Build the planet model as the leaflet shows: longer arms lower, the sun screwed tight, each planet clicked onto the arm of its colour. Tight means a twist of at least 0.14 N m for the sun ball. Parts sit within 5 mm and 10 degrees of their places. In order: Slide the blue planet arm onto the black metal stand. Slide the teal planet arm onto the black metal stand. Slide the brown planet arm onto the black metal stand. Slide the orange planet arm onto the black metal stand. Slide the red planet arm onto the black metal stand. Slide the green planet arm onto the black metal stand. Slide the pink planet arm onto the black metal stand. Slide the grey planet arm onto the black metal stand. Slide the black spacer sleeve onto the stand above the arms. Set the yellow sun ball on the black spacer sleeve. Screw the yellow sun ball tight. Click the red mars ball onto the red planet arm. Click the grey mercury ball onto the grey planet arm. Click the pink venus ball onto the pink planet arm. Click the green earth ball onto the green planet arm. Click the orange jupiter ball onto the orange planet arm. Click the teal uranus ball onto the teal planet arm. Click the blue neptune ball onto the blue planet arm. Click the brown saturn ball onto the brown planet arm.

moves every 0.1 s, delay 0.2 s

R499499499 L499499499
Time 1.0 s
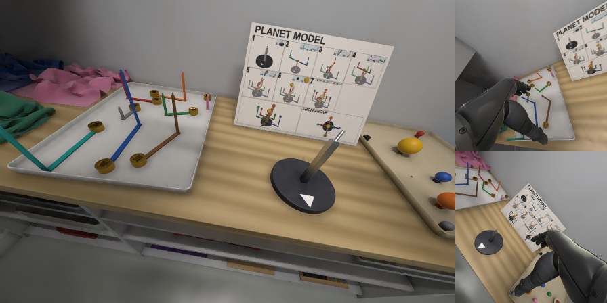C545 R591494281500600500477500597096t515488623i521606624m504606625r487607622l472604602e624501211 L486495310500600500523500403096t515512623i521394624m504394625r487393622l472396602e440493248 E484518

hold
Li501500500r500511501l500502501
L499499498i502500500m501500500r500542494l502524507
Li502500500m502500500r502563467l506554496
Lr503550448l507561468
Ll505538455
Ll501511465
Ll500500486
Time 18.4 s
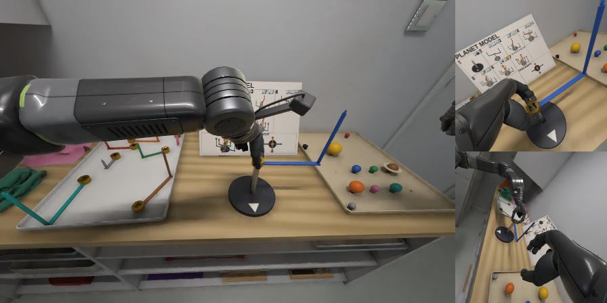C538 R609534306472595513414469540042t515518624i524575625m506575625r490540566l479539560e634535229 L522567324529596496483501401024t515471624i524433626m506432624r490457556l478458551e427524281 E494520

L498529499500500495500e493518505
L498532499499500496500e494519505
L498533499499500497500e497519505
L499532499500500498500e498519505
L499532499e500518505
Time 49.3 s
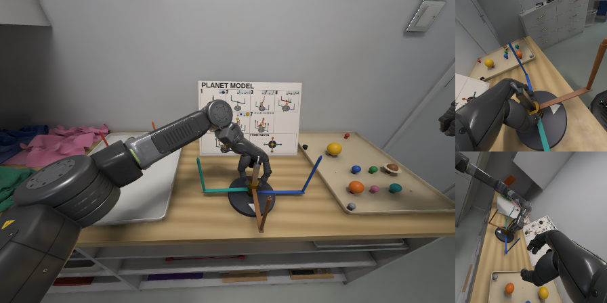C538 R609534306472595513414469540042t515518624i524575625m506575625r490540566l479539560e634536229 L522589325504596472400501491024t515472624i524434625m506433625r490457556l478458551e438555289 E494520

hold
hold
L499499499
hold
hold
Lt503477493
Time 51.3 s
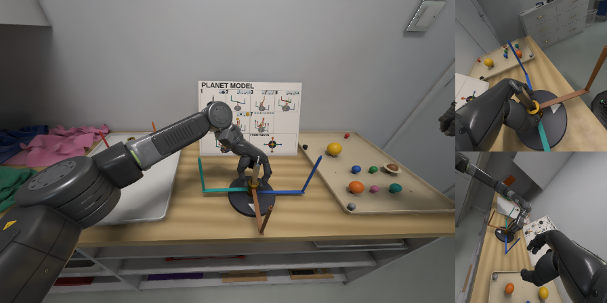C538 R609534306472595513414469540042t515518624i524575625m506575625r490540566l479539560e634536229 L522590325504596472400501491032t515477624i525430625m506429625r490457556l478458551e438556289 E494520

Lr500502505l501502504
L499494499r500501505l500500503
L499486499
L500473499l500500502
L500461499
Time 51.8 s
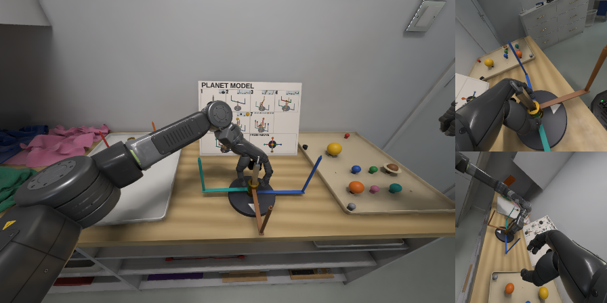C538 R609534306472595513414469540042t515518624i524575625m506575625r490540566l479539560e634536229 L522589325504596472400501491042t515482624i524425625m506425625r490460564l478460558e438556289 E494520

L499452498
L499445498e512468497
L499442498502500500500e514464496
L499441498505500500500e514463494
L499445497507500501500e513463492
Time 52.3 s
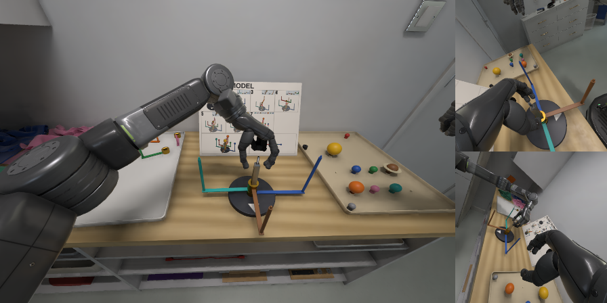C538 R609534306472595513414469540042t515518624i524575625m506575625r490540566l479539560e634536229 L522567325504596472400501491042t515482624i524425625m506425625r490459566l478460559e441546289 E494520

L499448497508500501500e511458488
L499458498508500501500e511463489
L499469498506500501500e508471489
L499484498504500501500e507483493
L499493498
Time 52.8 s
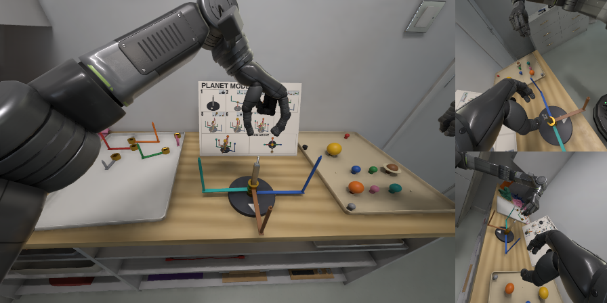C538 R609535307472595513414469540042t515518624i524575625m506575625r490540566l479539560e634536229 L522543325503599484400501491042t515482624i524425625m506425625r490459566l478460559e445526284 E494520

hold
hold
hold
hold
L499499499
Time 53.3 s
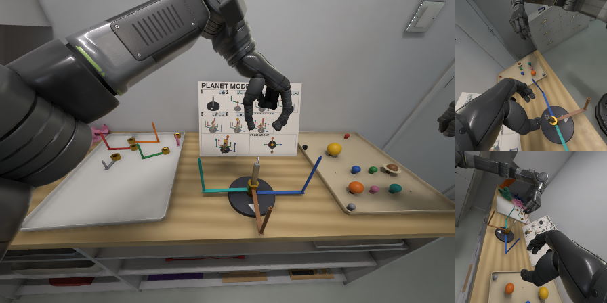C538 R609535307472595513414469540042t515518624i524575625m506575625r490540566l479539560e634536229 L522540325502599486400500491042t515482624i524425625m506425625r490459566l478460559e446522282 E494520

B502502495
B508509483
B516517466
B524525451
B530530440
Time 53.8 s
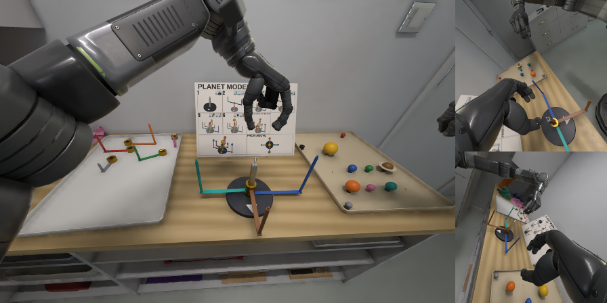C538 R609535307471595514414468540042t515518624i524575625m506575625r490540566l479539560e634536231 L522540326502599486400500491042t515482624i524425625m506425625r490459566l478460559e445522282 E494520

B534533433
B535534429
B533533432
B530530438
B525525449
